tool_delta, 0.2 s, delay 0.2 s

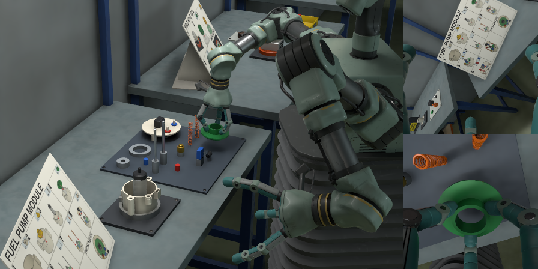R 64 988 1983, -6 100 3, 96 4 27, 40, tips 0 -28 146, 24 14 146, -25 14 146. L 96 730 1077, -86 37 36, 50 41 76, 142, tips 0 82 147, 71 -41 147, -71 -41 147. Base. Camera 1062, 1 46 89, 100 -2 0

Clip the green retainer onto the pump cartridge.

R435431452527513500485t500522491i476485487m527484486 L500500500500500500500 B500500500
